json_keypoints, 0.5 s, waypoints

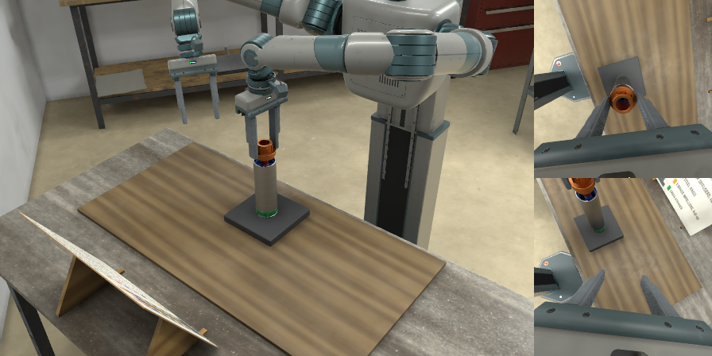R 546 -313 1137, 23 32 -92, 82 -57 1, 80. L 566 -61 1141, 0 0 -100, 99 -13 0, 59. Base. Camera 1461 748 1913, -60 -54 -58, -65 76 -4
{"right": {"points": [518.6, -351.2, 1247.4, 504.9, -284.7, 1136.7, 586.6, -341.7, 1137.2]}, "left": {"points": [565.9, -61.3, 1261.5, 605.3, -66.5, 1141.6, 527.3, -56.3, 1141.3]}, "base": [0.0, 0.0, 0.000]}

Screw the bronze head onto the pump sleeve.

{"right": {"points": [518.4, -351.2, 1247.6, 504.8, -284.6, 1136.8, 586.5, -341.6, 1137.3]}, "left": {"points": [564.8, -61.9, 1244.2, 598.8, -66.4, 1124.3, 531.6, -57.5, 1124.1]}}
